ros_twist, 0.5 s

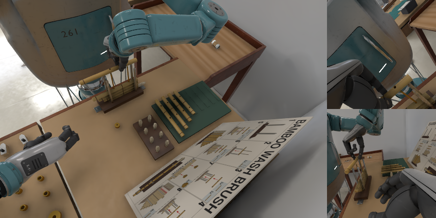R 375 -204 133, -71 27 -65, 35 94 0, 28, tips 15 26 124, 24 68 126, 6 68 125. L 274 39 167, -6 -2 -100, 100 2 -6, 2, tips 15 -35 124, 16 -58 126, 7 -44 63. Base. Camera 678 -138 586, -39 39 -84, 60 79 9

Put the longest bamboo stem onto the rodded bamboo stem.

right_twist: {linear: {x: 0.000, y: 0.000, z: 0.000}, angular: {x: 0.00, y: 0.00, z: 0.00}}
right_gripper: {position: 0.028}
right_thumb: {thumb_x: 0.000, thumb_y: 0.000, thumb_z: 0.000}
right_index: {index_x: 0.000, index_y: 0.000, index_z: 0.000}
right_middle: {middle_x: 0.000, middle_y: 0.000, middle_z: 0.000}
left_twist: {linear: {x: 0.001, y: 0.000, z: -0.042}, angular: {x: 0.00, y: 0.00, z: 0.00}}
left_gripper: {position: 0.000}
left_thumb: {thumb_x: 0.000, thumb_y: 0.000, thumb_z: 0.000}
left_index: {index_x: 0.000, index_y: 0.000, index_z: 0.000}
left_middle: {middle_x: 0.000, middle_y: 0.000, middle_z: 0.000}
cmd_vel: {linear: {x: 0.000, y: 0.000}, angular: {z: 0.000}}
